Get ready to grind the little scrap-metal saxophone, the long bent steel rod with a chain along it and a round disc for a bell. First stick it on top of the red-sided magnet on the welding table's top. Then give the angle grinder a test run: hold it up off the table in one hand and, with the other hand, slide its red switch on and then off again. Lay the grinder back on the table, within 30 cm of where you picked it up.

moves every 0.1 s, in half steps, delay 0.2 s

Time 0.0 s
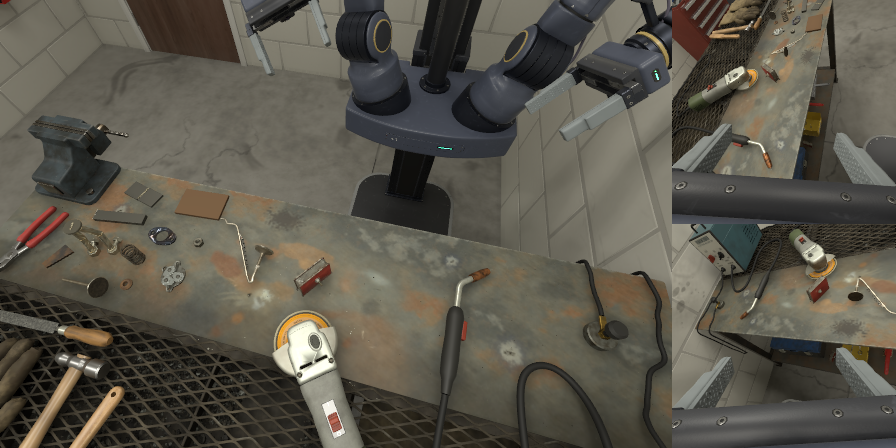C559 R482592393536562430409540489110e513539490 L580592350425563477504538592110e644538437

hold
R501504490
R501510473500498503500
R501520450501494507500
R499526429502494510500
R499532415502494510500
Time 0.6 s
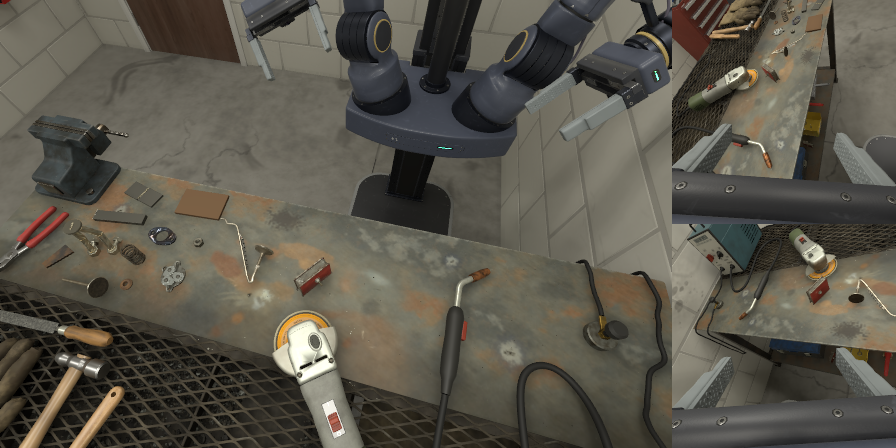C559 R482595386536564431408537486110e509538486 L580593350425563477504538592110e644538437

R500536405503492511496
R500540402503492511500
R500540400502492513500
R500538402502492513500
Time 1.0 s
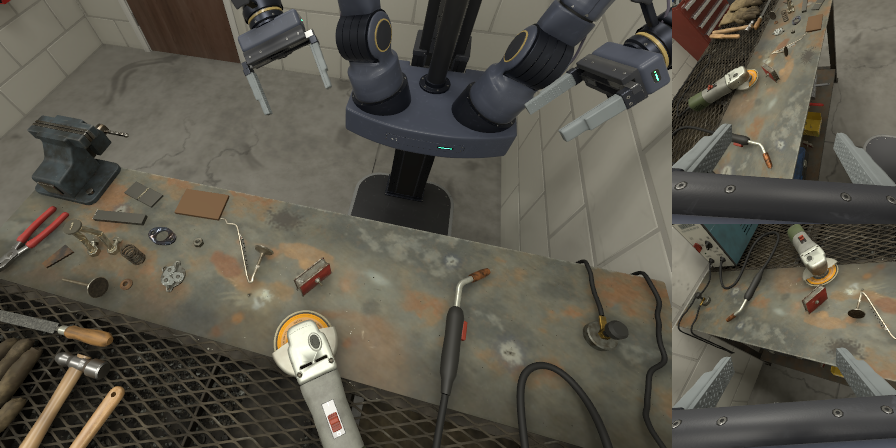C559 R482602368535567435407531483110e495536472 L580593350425563477504538592110e644538437

R500536402502492513500
R500538402502492513500
R502538401502492513497
R502538401502492513500
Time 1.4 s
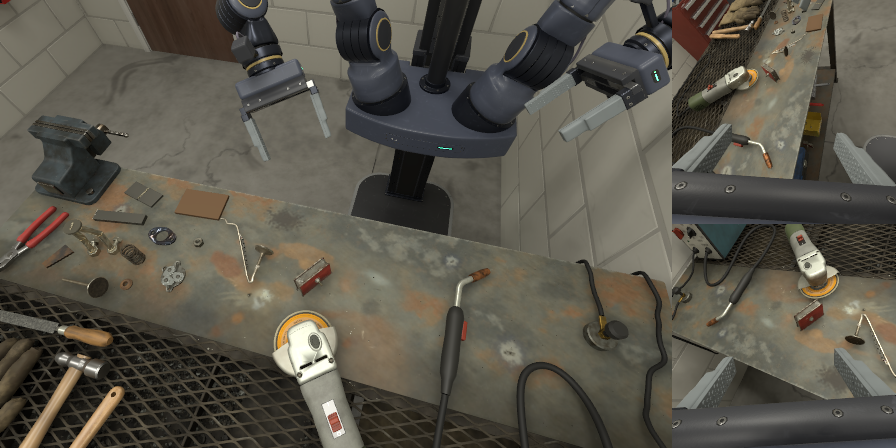C559 R482611347533572438406523477106e483538453 L580593350425563477504538592110e644538437

R500536402502492513500
R499536404502492513500
R499538401502492513500 L501498504
R500540400502492513500
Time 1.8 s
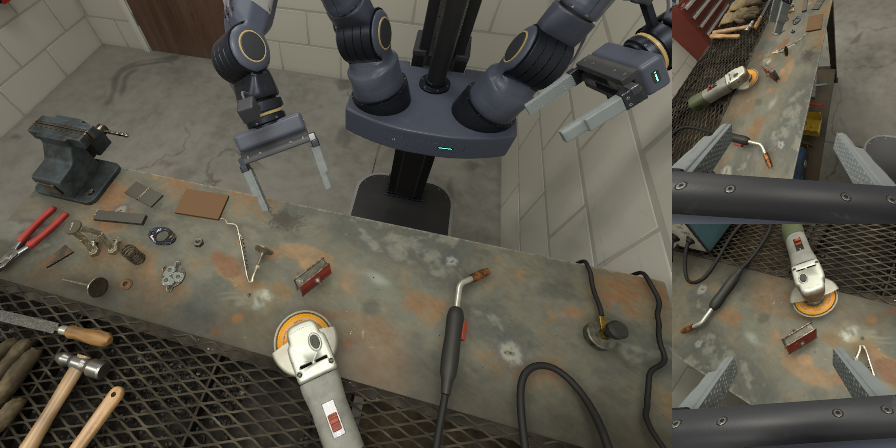C559 R482619327530575442406515471103e477543432 L580593350425563477504538592110e644538437

R499538401502492513497
R499536404502494513500
R499536404502494513500
R500534408502492513500
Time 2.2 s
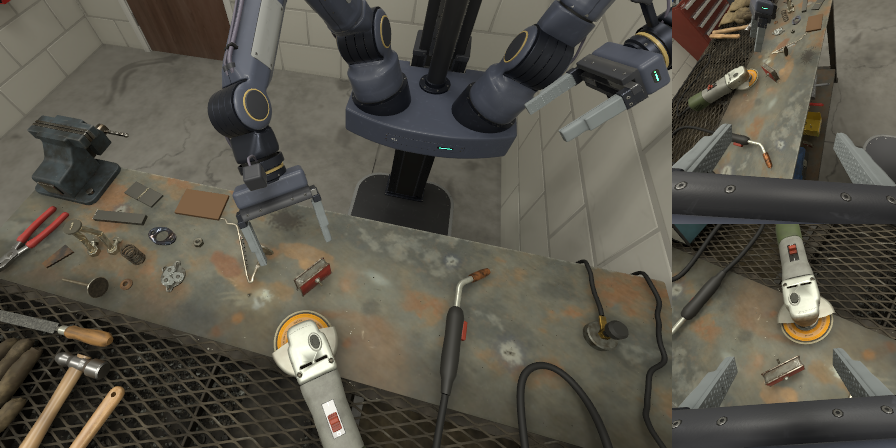C559 R482627306527579445406508466103e477553411 L580593350425563477504538592110e644538437

R498530419500494511500
R498522439500496508500
R498514459500496506500
R500506477
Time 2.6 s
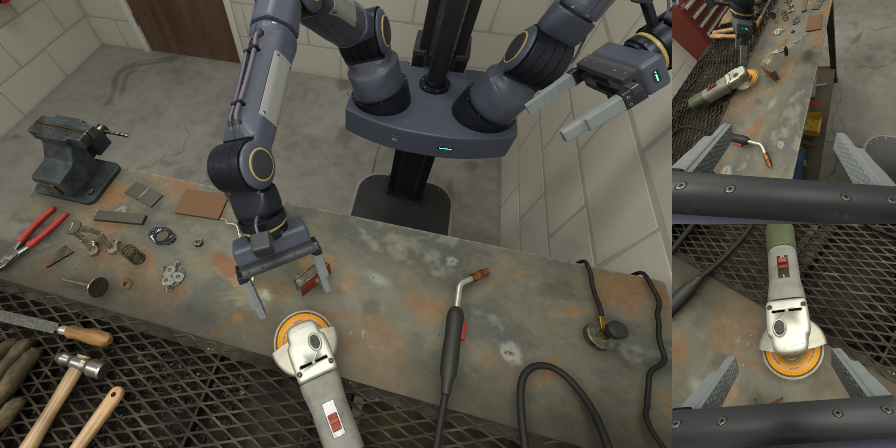C559 R482634288524582447408502461100e481566394 L580593350425563477504538592110e644538437

hold
hold
hold
R499498501
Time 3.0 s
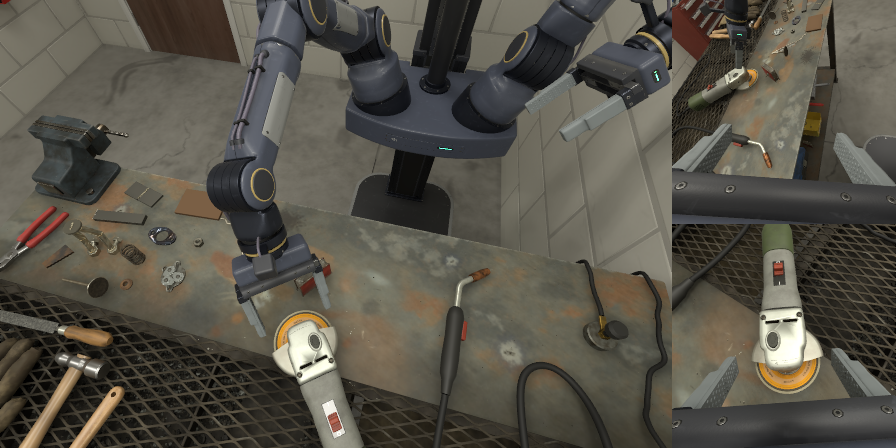C559 R482635285523582448408500460100e482569391 L580593350425563477504538592110e644538437

hold
R500502500500500500497
R504514493500500500497
R511530483
R515546473
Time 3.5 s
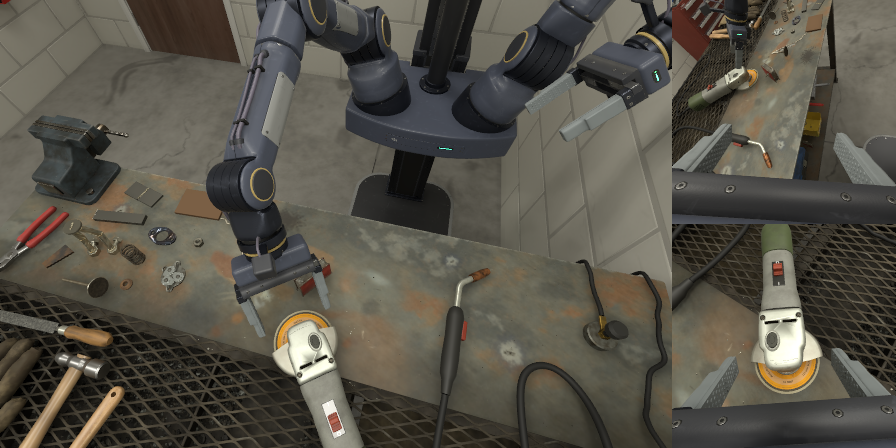C559 R482636285523582448408500460100e482570390 L580593350425563477504538592110e644538437

R517550469
R515550470
R514544474
R511536477
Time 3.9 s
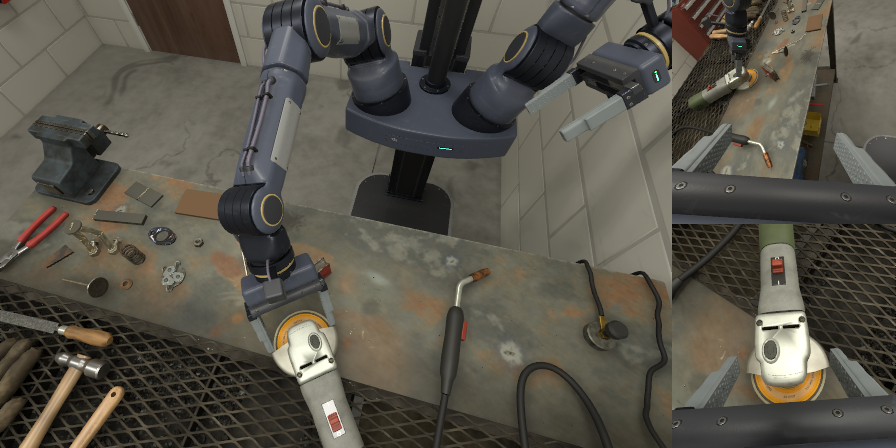C559 R485647278523582448408501460097e485579384 L580593350425563477504538592110e644538437

R510530481
R507526484
R506520489
R503510494
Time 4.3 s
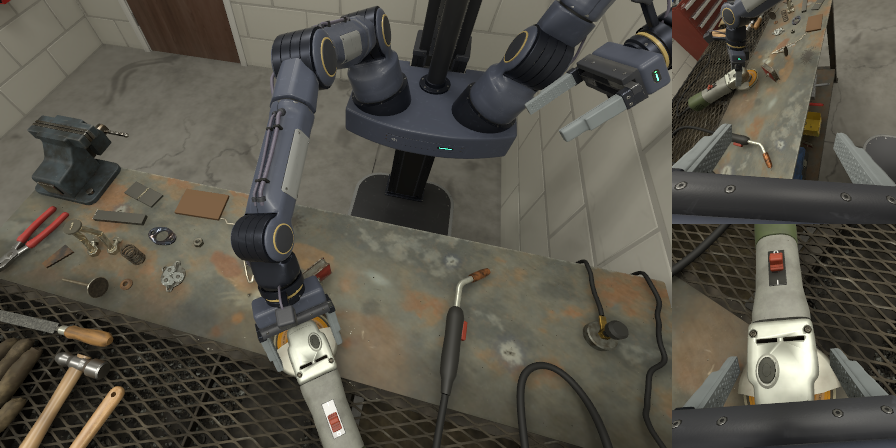C559 R487654273523582448408501460097e487587379 L580593350425563477504538592110e644538437

hold
hold
R500498503499500501460
R501498501499500501460
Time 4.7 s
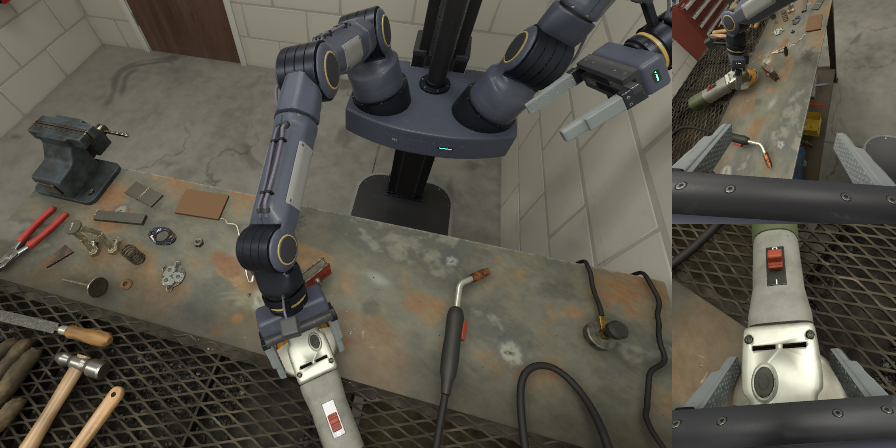C559 R488656272523582448408500460097e487589378 L580593350425563477504538592110e644538437

R501498501500500500460
hold
hold
R500498503500500500460
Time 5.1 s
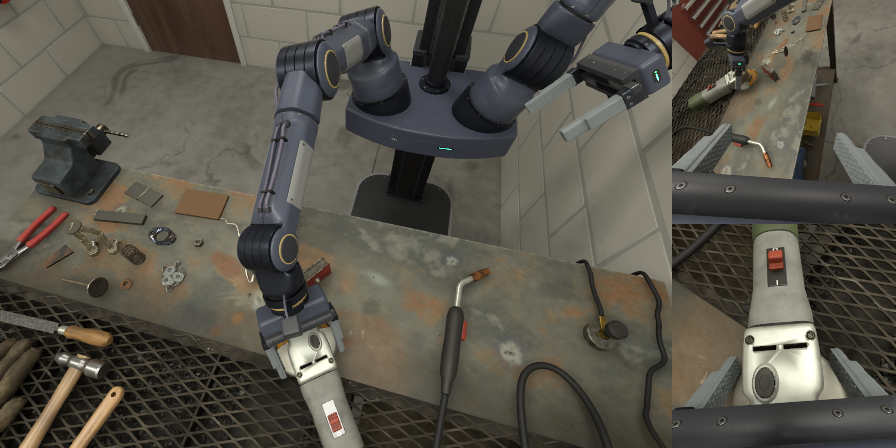C559 R488656272523582448408500460093e487589378 L580593350425563477504538592110e644538437

R500498503500500500460
R500498503500500500490
R500498503500500500490
R500498503500500500490
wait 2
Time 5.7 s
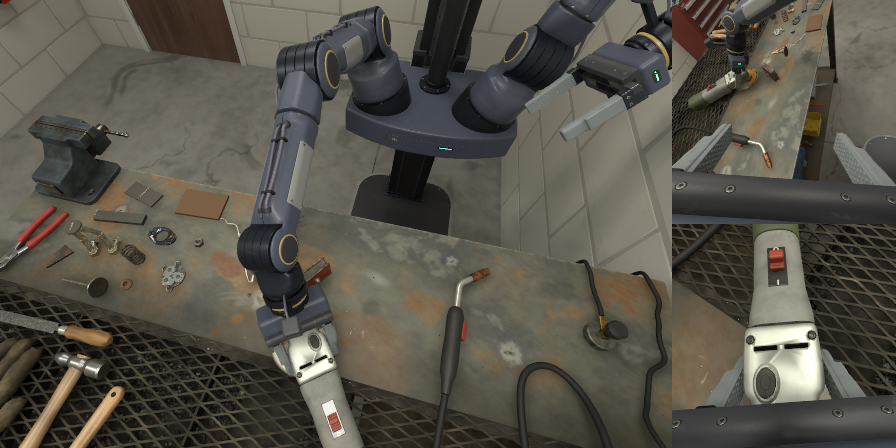C559 R488656272523582448408500460071e487589378 L580593350425563477504538592110e644538437

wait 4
R499496504
hold
hold
R500484506
R506472506500504500500
R521466507500512500500
R537462505497520500500
R551474508497524500500
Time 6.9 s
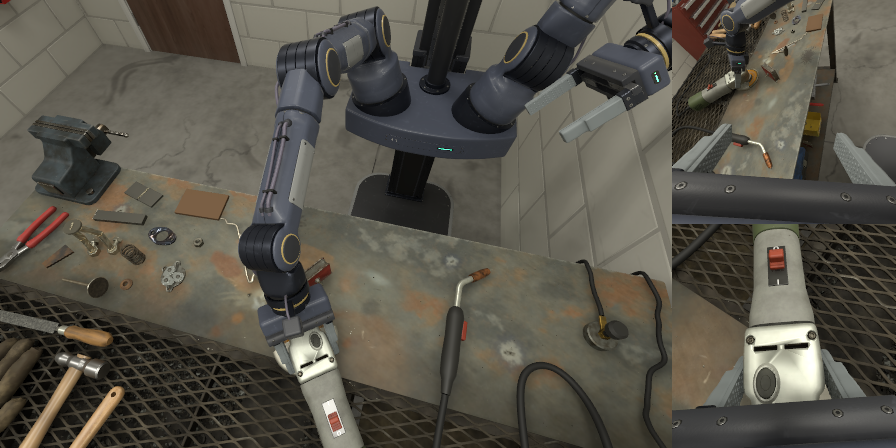C559 R489654273521583448407500464071e489585379 L580593350425563477504538592110e644538437

R554478511497524500500
R555482512499524499500
R555484512499524499500
R555490518499522499500
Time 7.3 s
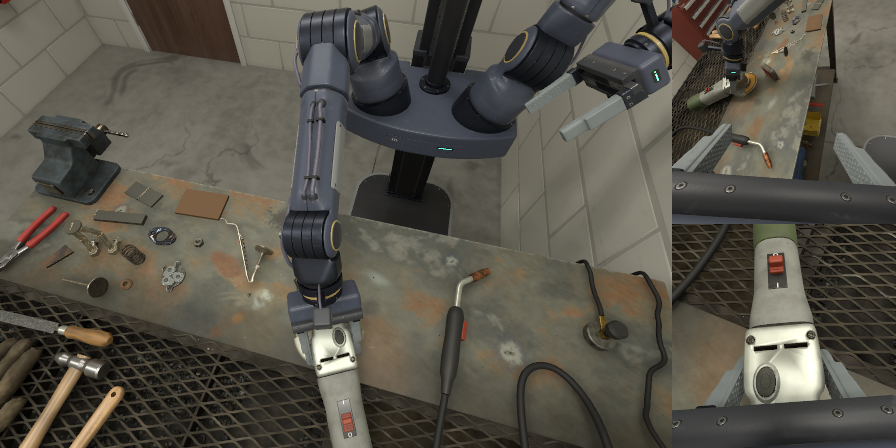C559 R500651274509583444401499484071e501575381 L580593350425563477504538592110e644538437

R554492525499522499500e575472509
R547492535499518499500e582472513
R542490543499516499500e587472520
R530488552499512499500e572470526
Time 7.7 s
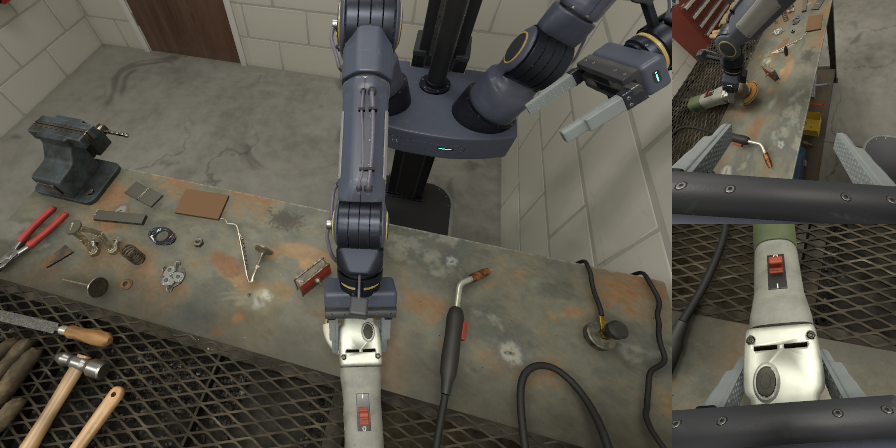C559 R511651278499582443400500502071e517569383 L580593350425563477504538592110e644538437

R522488555500508500500e553470529
R513490561500506500500e537468531
R511492564e530468532
R508492564e523470531
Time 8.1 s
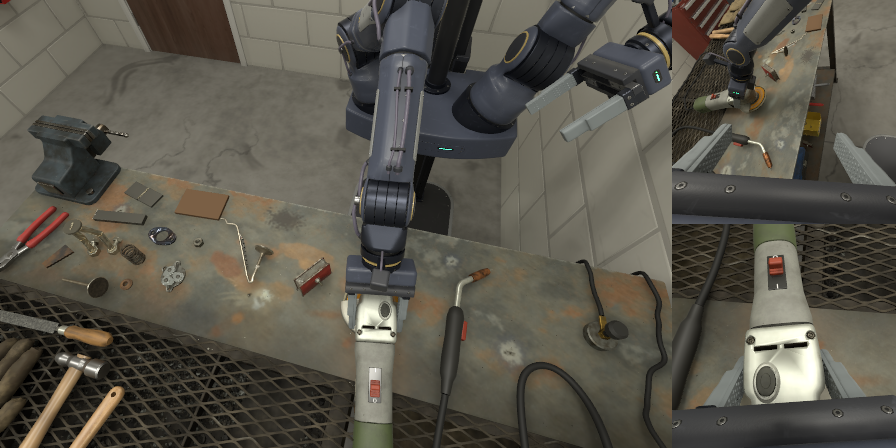C559 R516651289495582443400500509071e530563389 L580593350425563477504538592110e644538437

R508492561500502500500e522474529
R506496554e520480525
R505500544e517488517
R502506530500502500500
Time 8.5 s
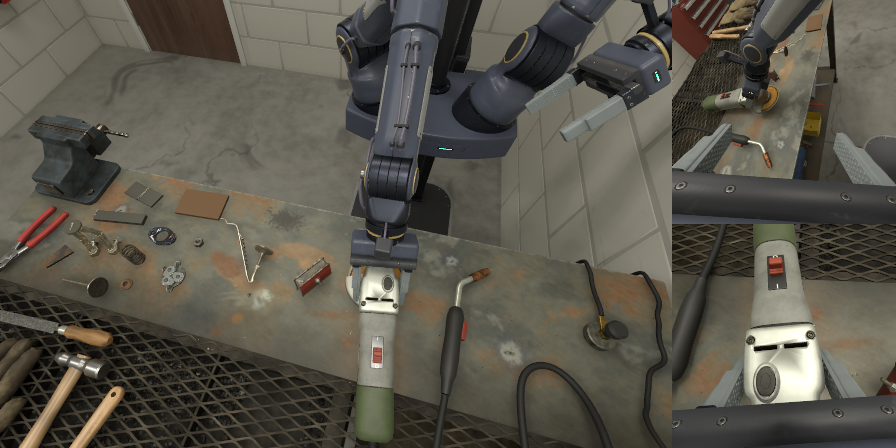C559 R518651301494582443401500510071e534557396 L580593350425563477504538592110e644538437

R500510517
R500512508
R499510507e508512491
R497502503
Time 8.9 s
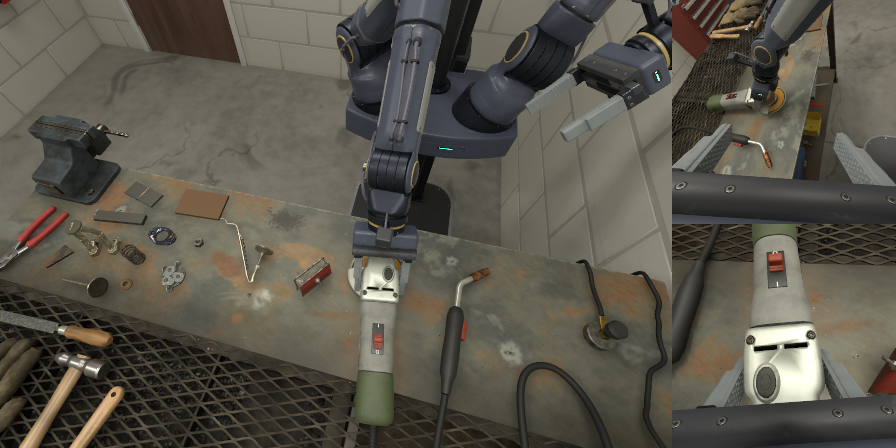C559 R519655304494582443401500510071e535556396 L580593350425563477504538592110e644538437

R497496503
hold
hold
R497500503
R497508500499502501525
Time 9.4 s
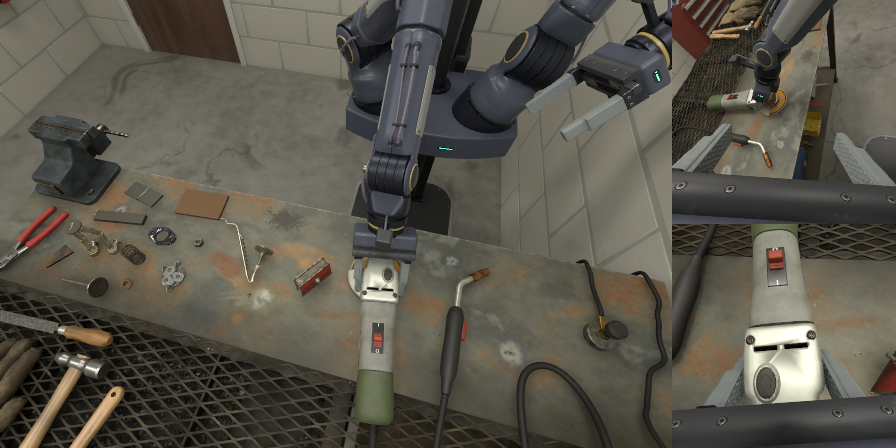C559 R519655304494582443401500510071e536557396 L580593350425563477504538592110e644538437

hold
hold
R497508503501500499500
hold
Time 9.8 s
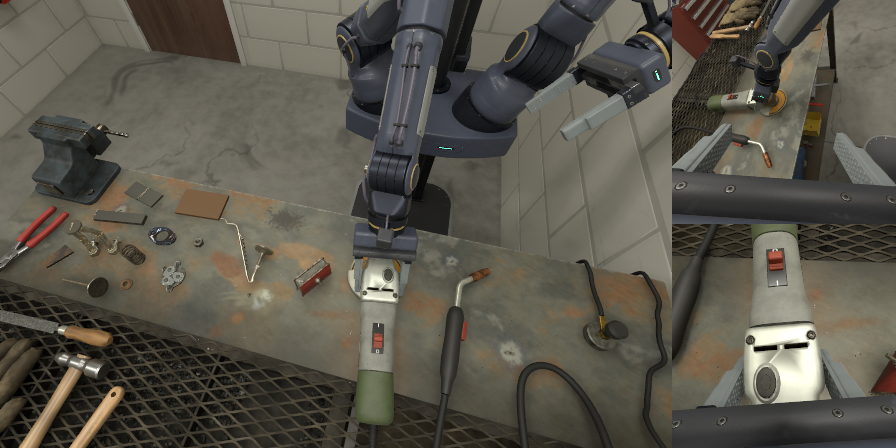C559 R518656303493581442401499511082e536557395 L580593350425563477504538592110e644538437

hold
hold
hold
hold
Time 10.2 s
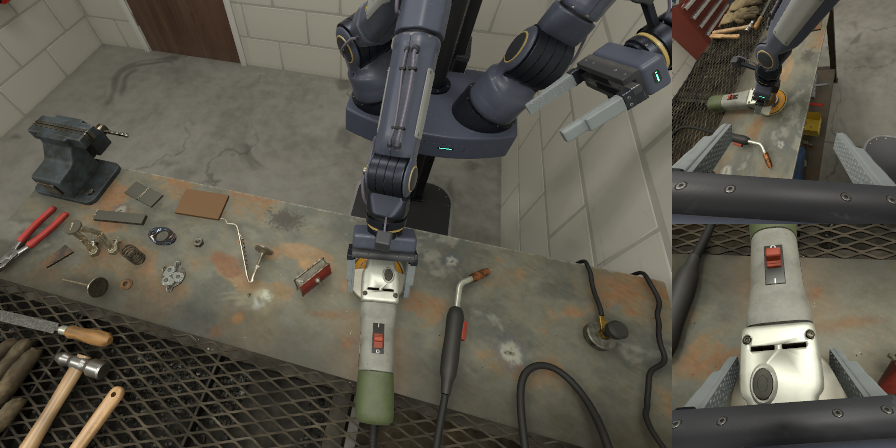C559 R518657304494582443401500510096e535557395 L580593350425563477504538592110e644538437

R500484514e513492513
R500466525500500500497e520480528
R500446540e513464547
R492438551
R470440560500496500500
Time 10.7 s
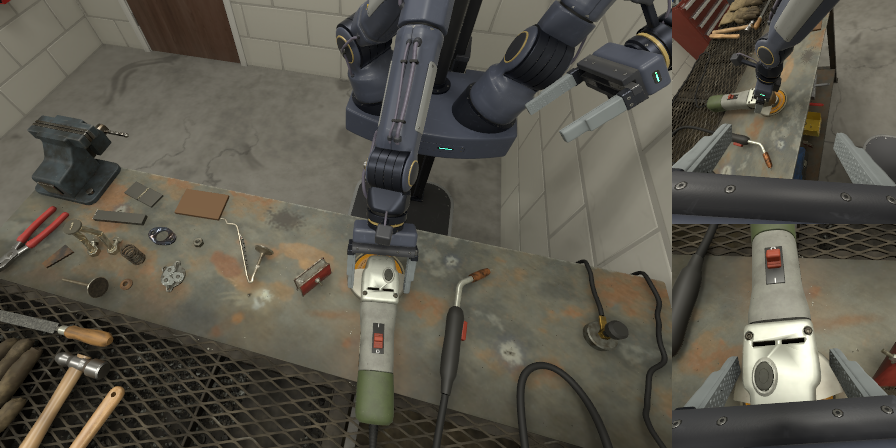C559 R518652307494582443401500510096e538553401 L580593350425563477504538592110e644538437

R446452561503490500486
R420472556503486500500
R409492551500484500493
R400500548500484500500
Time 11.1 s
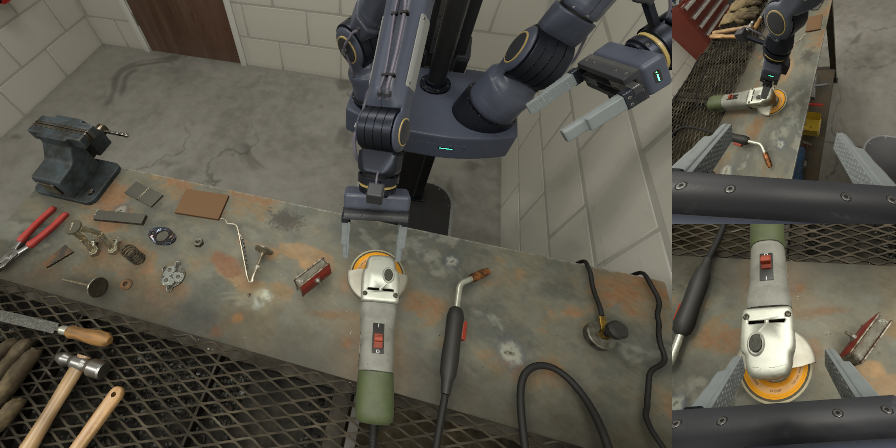C559 R511641319497582443400500506080e526543412 L580593350425562477504538592110e644538437

R400502548503484500493
R402502549503484500500
R402502549500484500494
R400500548500484500500
